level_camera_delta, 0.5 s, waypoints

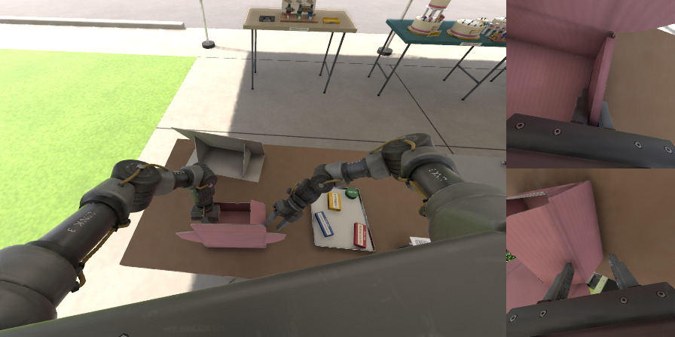R 82 751 257, -57 74 -35, 79 61 -1, 59. L -195 811 260, -1 91 -41, -100 0 1, 9. Base. Head -10 54. Camera 1615, 0 81 59, 100 0 0

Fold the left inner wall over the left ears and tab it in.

R451497501496498457486 L502500499498499499491 B500500500 E501500
